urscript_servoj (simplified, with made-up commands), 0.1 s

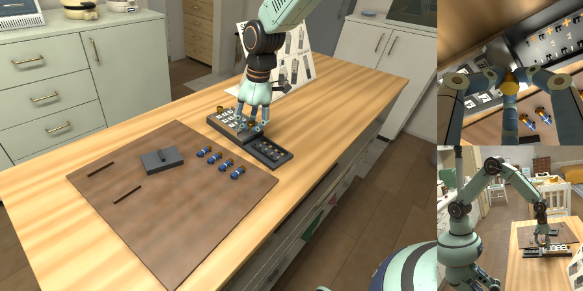R joints 16 35 97 3 39 -136, 485 -144 57, 0 0 -100, -46 89 0, 11, tips 0 -15 145, 12 6 145, -11 6 145. Torso joints 262. Base. Camera 144 361 467, 52 -57 -63, -71 -70 4
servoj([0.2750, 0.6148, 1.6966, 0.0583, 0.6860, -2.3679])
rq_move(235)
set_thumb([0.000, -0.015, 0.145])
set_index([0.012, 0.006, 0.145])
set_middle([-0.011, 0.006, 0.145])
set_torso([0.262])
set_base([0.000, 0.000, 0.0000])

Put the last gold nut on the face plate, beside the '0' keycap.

servoj([0.2794, 0.6261, 1.6843, 0.0684, 0.7005, -2.3794])
rq_move(255)
set_thumb([0.000, -0.007, 0.141])
set_index([0.002, 0.001, 0.139])
set_middle([-0.001, 0.000, 0.140])
set_base([0.000, 0.000, -0.0001])
